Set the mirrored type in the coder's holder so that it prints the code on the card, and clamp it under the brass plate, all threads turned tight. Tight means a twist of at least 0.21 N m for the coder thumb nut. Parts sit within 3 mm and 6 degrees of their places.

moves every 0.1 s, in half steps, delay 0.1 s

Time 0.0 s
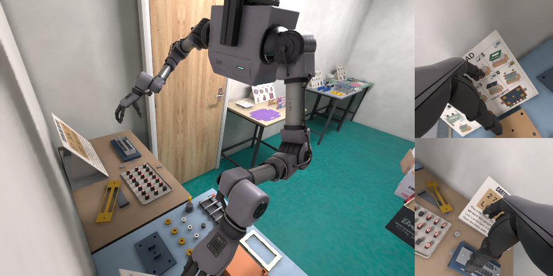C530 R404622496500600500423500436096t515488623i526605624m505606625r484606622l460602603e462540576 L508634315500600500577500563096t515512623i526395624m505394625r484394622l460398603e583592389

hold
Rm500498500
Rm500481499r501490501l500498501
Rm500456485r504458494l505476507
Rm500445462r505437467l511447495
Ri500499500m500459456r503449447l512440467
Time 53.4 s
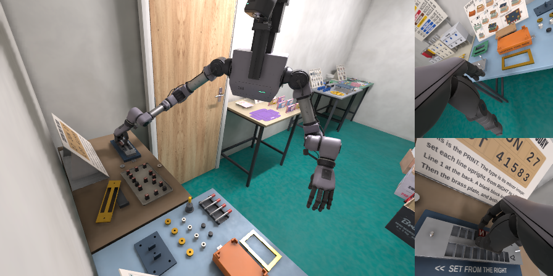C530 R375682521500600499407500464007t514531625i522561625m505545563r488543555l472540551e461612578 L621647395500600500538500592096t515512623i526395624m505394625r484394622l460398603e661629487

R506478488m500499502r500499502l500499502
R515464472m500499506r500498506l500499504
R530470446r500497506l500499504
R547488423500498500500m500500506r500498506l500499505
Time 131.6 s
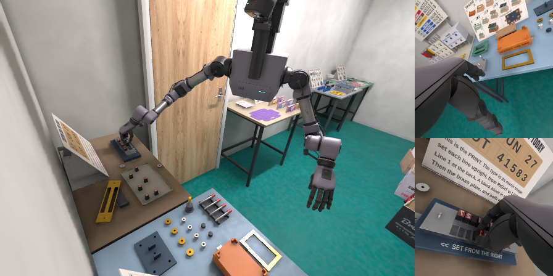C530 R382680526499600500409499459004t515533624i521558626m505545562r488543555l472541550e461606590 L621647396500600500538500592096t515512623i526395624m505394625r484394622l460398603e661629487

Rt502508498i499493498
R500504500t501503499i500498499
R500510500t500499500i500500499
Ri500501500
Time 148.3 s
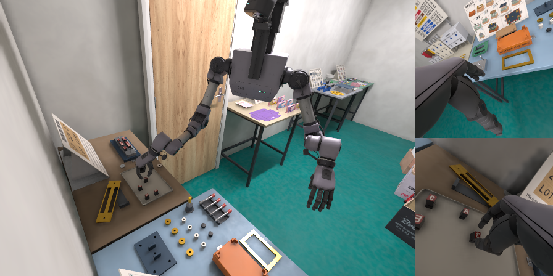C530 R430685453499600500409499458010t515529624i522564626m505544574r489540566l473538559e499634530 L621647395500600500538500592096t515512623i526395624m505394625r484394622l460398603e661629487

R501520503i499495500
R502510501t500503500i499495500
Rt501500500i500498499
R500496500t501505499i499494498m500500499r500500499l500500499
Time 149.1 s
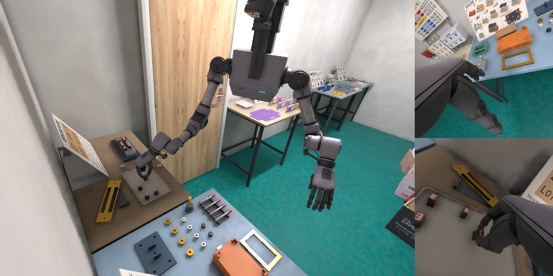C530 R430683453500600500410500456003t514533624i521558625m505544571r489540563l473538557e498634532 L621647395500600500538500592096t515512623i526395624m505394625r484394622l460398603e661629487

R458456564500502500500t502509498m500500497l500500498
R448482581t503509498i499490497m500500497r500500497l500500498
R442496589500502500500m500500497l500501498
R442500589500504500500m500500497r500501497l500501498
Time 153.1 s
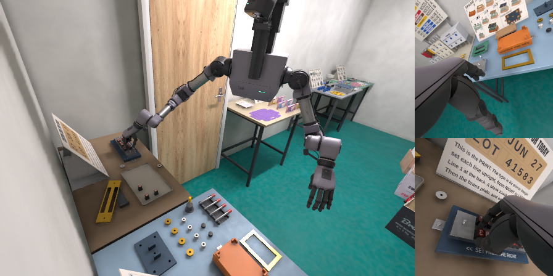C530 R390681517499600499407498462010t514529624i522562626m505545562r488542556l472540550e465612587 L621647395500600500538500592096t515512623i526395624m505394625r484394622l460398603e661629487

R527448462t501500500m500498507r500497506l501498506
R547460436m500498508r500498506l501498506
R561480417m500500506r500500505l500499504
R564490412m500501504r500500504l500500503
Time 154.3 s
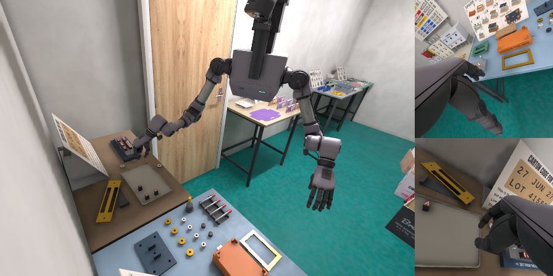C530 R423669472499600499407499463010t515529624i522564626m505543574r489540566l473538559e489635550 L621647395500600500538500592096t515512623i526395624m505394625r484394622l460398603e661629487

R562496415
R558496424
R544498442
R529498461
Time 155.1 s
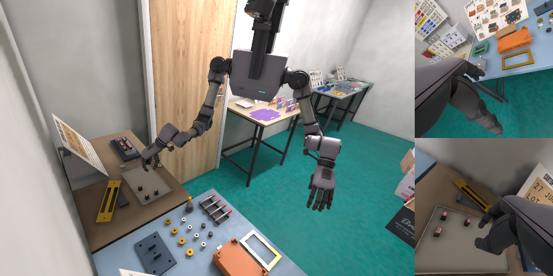C530 R440668449499600499407499462010t515529624i522564626m505543574r489540566l473538559e506634526 L621647395500600500538500592096t515512623i526395624m505394625r484394622l460398603e661629487

hold
B501500499
B507501494
B519502484
B532503473
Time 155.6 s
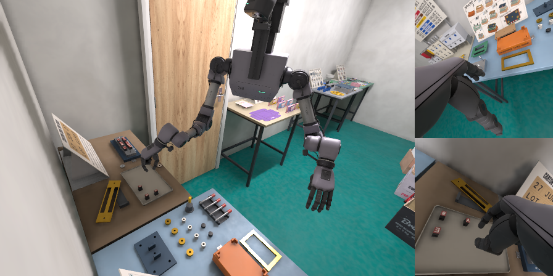C530 R438668449499600499407499464010t515529624i522564626m505543574r489540566l473538559e505634526 L619648394500600500539500592096t515512623i526395624m505394625r484394622l460398603e661629485

R496496494500500500500 B544503463
B554504454
B560504449
B564505446
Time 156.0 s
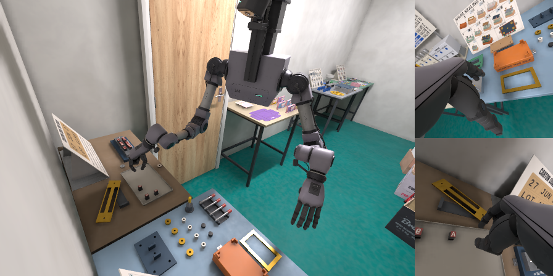C530 R421668447499600499403499474010t515529624i522564626m505543574r489540566l473538559e498634517 L594647371500600500550500587096t515512623i526395624m505394625r484394622l460398603e649629461

B565505445
B561504447
R500500500 B555503453
B547503460
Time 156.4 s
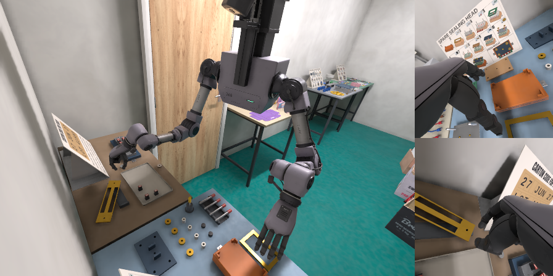C530 R398668448499600499400499490010t515529624i522564626m505543574r489540566l473538559e485634505 L557647345500600500563500578096t515512623i526395624m505394625r484394622l460398603e625629425

B535503470
B523502479
B510501490
hold
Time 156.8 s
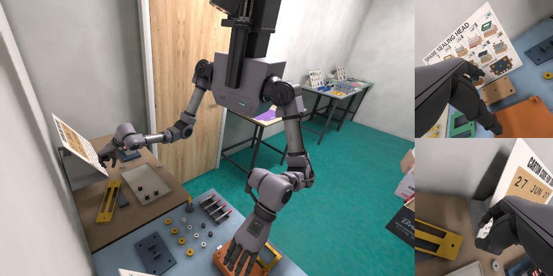C530 R386668449499600499400499498010t515529624i522564626m505543574r489540566l473538559e476634499 L536647334500600500569500572096t515512623i526395624m505394625r484394622l460398603e608629406

hold
hold
hold
hold
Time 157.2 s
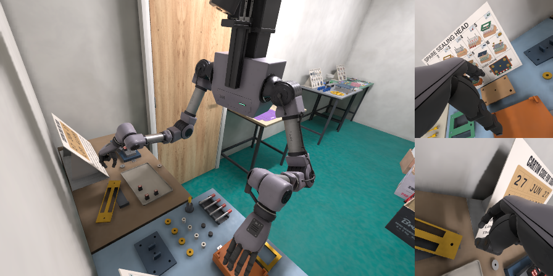C530 R387668450499600500400499498010t515529624i522564626m505543574r489540566l473538559e476634499 L537647335500600500569500572096t515512623i526395624m505394625r484394622l460398603e608629406

hold
hold
Rt500497501i501505501
Rt500485503i502517503
Rt500471501i503531501
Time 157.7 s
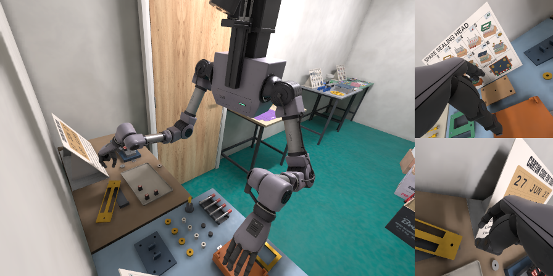C530 R387668450499600500400499498011t515528624i522565626m505543574r489540566l473538559e476634499 L537647335500600500569500572096t515512623i526395624m505394625r484394622l460398603e607629406

Rt500466498i503533497
Rt500473496i502523496
hold
hold
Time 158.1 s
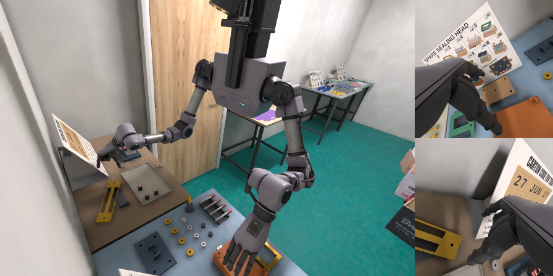C530 R387668450499600500400499498064t515493624i526602625m505543574r489540566l473538559e476634499 L537647335500600500569500572096t515512623i526395624m505394625r484394622l460398603e607629406

hold
hold
R500500496t500503501i500497501
R507506475t500509501i499494501
R516510447502500502500t500512501i499491501
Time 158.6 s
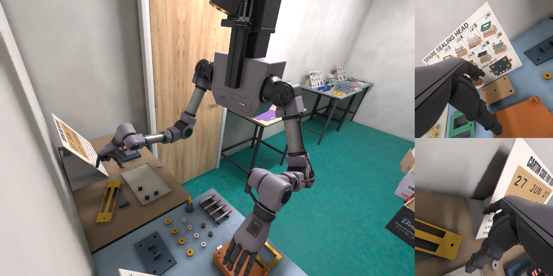C530 R387668450499600500400499498071t515488623i526605625m505543574r489540566l473538559e476634498 L537647335500600500569500572096t515512623i526395624m505394625r484394622l460398603e607629406

R523516420504502504500t500512500i499490500
R526520408504502504500t500510496i499490499
R527520404504500504500t500511491i499490494
R529522405504500504500t500511487i499490490
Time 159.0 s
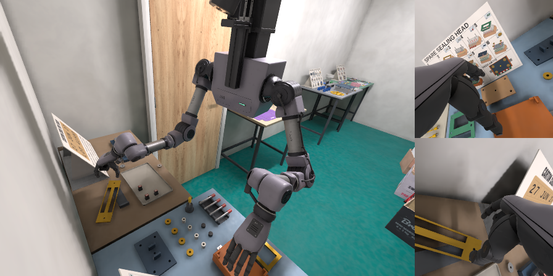C530 R392672432497600502400497499046t515505622i524590625m505543574r489540566l473538559e480631486 L537647335500600500569500572096t515512623i526395624m505394625r484394622l460398603e607629406

R525530418504500504500t500510488i499490487
R519544436502500504500t500510493i499491490
R510558467t500510497i499491494
R503562492i499490498
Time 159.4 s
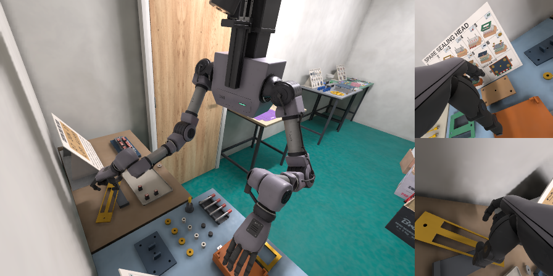C530 R396679416494600504400494499026t515519609i524576611m505543574r489540566l473538559e480624474 L537647335500600500569500572096t515512623i526395624m505394625r484394622l460398603e607629406

R500552502i499490499
R500540502i499495500
R500522500t500502500i499496500
Rt500501500
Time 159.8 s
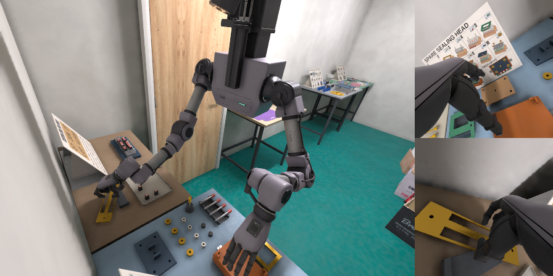C530 R396689416494600504400494499015t515524609i523566610m505543574r489540566l473538559e478622473 L537647335500600500569500572096t515512623i526395624m505394625r484394622l460398603e607629406

Rt500502500i500498500
Rt500503500
Rt500501499i500498499
Rt501504498i500495498m500500498r500501499l500500499
Rt500502500i500500501m500500501r500500501l500500501
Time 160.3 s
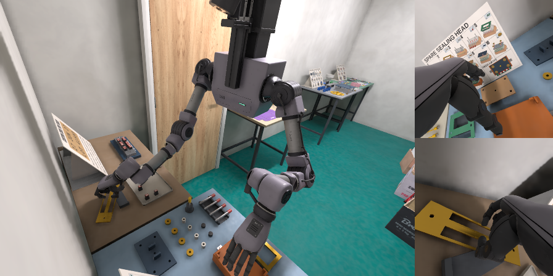C530 R396690416494600504400494499011t516528608i522563609m505543574r489540566l473538559e477622473 L537647335500600500569500572096t515512623i526395624m505394625r484394622l460398603e607629406

R500500502t500502500i500499500m500499500r500500501l500500501
Ri500503501m500500501
hold
hold
R502508504502502500500t500499500
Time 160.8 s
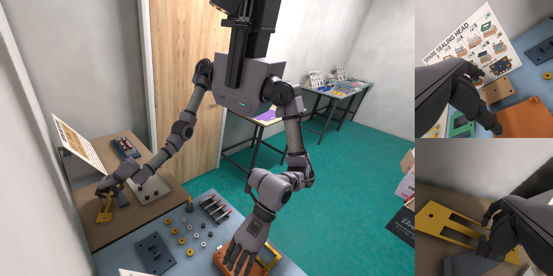C530 R396690417494600504400494499008t516530608i522563610m505543574r489540566l473538560e478622473 L537647335500600500569500572096t515512623i526395624m505394625r484394622l460398603e607629406

R503516508504502500500
R501518506
R500520504
R500516502
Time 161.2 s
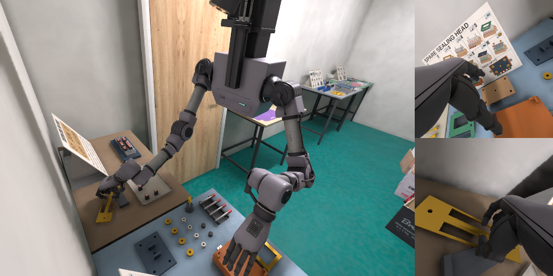C530 R397692418494600506400494500009t516529608i522564610m505543574r489540566l473538560e477622473 L537647335500600500569500572096t515512623i526395624m505394625r484394622l460398603e607629406

R500512500
hold
hold
hold
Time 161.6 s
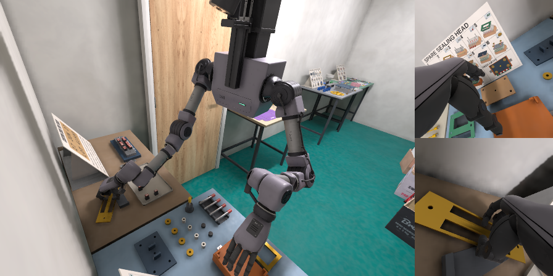C530 R396695418494600506400494500009t516529608i522564610m505543574r489540566l473538560e476621472 L537647335500600500569500572096t515512623i526395624m505394625r484394622l460398603e607629406

Rt500502501i500498500
Rt500505501i500495500
hold
Ri500495500
Rt500502500
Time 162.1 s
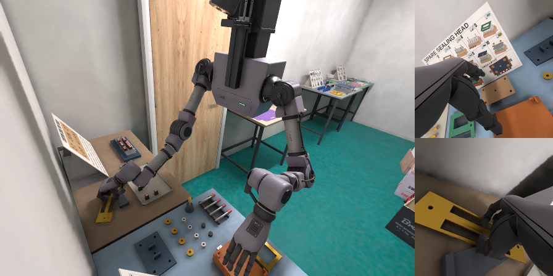C530 R396695418494600506400494500002t516534609i522559610m505543574r489540566l473538560e476621472 L537647335500600500569500572096t515512623i526395624m505394625r484394622l460398603e607629406

Rt500502500i500500499
Rt500501498i500497498
Rt500502498i499495498m500500498r500500498l500500498
Rt500503498m500500497r500500497
Ri500495498m500500497l500500497
Rt501506497i500494497m500500497r500500497
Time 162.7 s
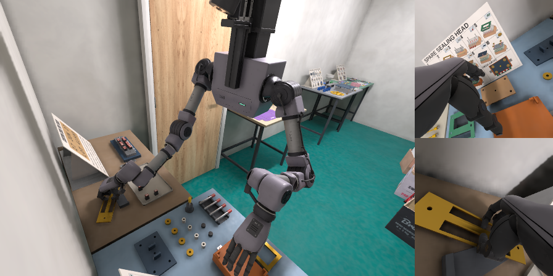C530 R396695418494600506400494500002t515533608i522557610m505543572r489540564l473538558e476621472 L537647335500600500569500572096t515512623i526395624m505394625r484394622l460398603e607629406

R500498500t501507497m500500497r500501498l500500498
Rt501508497i499493497m500500497r500501498l500501498
R500498500i499492496r500501498
Rt501509496i499491495m500500498l500501498
R500496500t501510495i499490494r500501498
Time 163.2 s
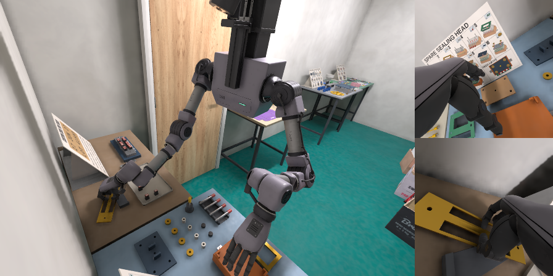C530 R397695418494600506400494500002t515533609i522557610m505544568r489541561l473539555e476621472 L537647335500600500569500572096t515512623i526395624m505394625r484394622l460398603e607629406

hold
R500494498t502512495i499489494m500501499l500500499
R498492498
R498488500498502498500t502513494i499488493m500501498r500500499
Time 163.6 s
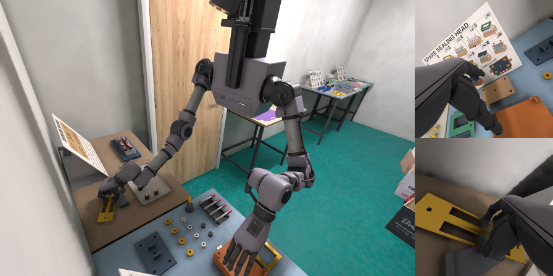C530 R397694418494600506400494500002t515533609i522557610m505544567r488542559l473539554e476622473 L537647335500600500569500572096t515512623i526395624m505394625r484394622l460398603e607629406

R498484502494502495500t502515493i499487492r500500498l500501499
R498480500493500493500t503515492i499486491m500500498
R498476500495500493500
R498480500496500496500t503516491i499485490r500501499l500500499
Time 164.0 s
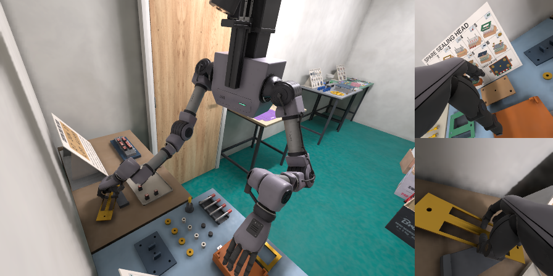C530 R397691418497600503400497501002t515534610i522557611m505545565r488542557l472540552e477623474 L537647335500600500569500572096t515512623i526395624m505394625r484394622l460398603e607629406

R498486500496500496500
hold
hold
hold
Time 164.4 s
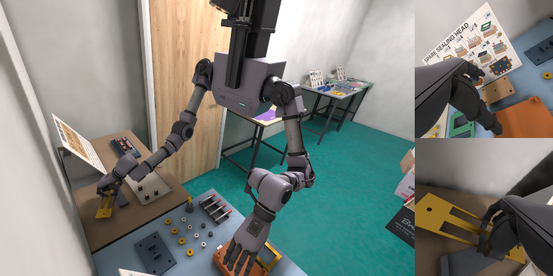C530 R397689418500600500400500501002t515534610i522557611m505545564r488543557l472540551e478623474 L537647335500600500569500572096t515512623i526395624m505394625r484394622l460398603e607629406

Rm500501499r500500499l500501499
R500496500500498500500
R502496502500494500500
R503498506500490500500
R505498513500484500500
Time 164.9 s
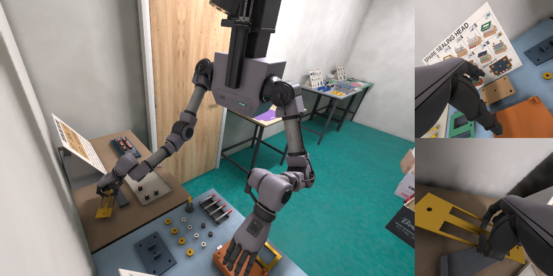C530 R397688418500600500400500499003t515534610i522557611m505546563r488543556l472541551e478624475 L537647335500600500569500572096t515512623i526395624m505394625r484394622l460398603e607629406

R506498517500478500500
R508498519500474500500
R508498519500472498500
R508496517500472498500
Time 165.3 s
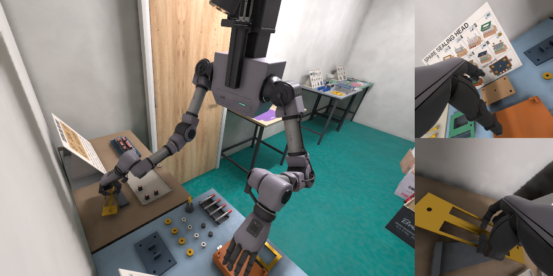C530 R398688421500600500401500484003t515534610i522557611m505546563r488543556l472541551e481628480 L537647335500600500569500572096t515512623i526395624m505394625r484394622l460398603e607629406

R508496517500474498500
R508498517500474498500
R506498517500476500500
R505496513500480500500
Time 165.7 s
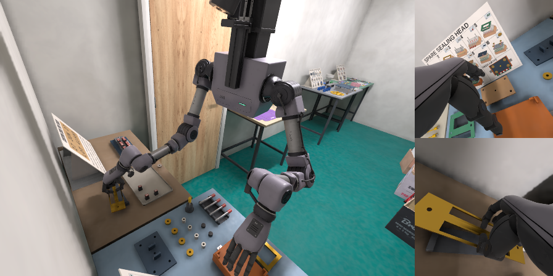C530 R400688425502600501406502465003t515534610i522557611m505546563r488543556l472541551e484632486 L537647335500600500569500572096t515512623i526395624m505394625r484394622l460398603e607629406

R505496511500484500500
R503498506500490498500
R501500506500494498500
R500498502
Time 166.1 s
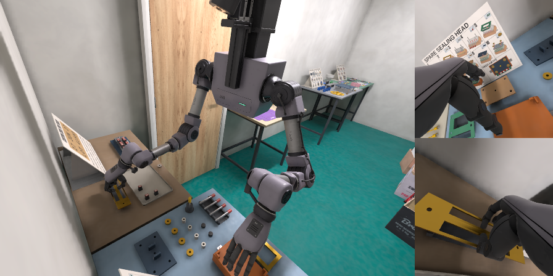C530 R402688428502600501411502454003t515534610i522557611m505546563r488543556l472541551e484634490 L537647335500600500569500572096t515512623i526395624m505394625r484394622l460398603e607629406

hold
hold
R500506500
R500514500
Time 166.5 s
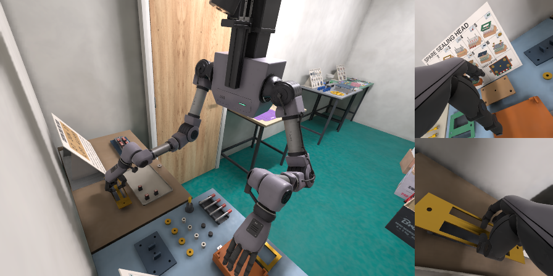C530 R402688428502600501412502453003t515534610i522557611m505546563r488543556l472541551e484634490 L537647335500600500569500572096t515512623i526395624m505394625r484394622l460398603e607629406

R500518500
R498514500
R498508500
R500504500
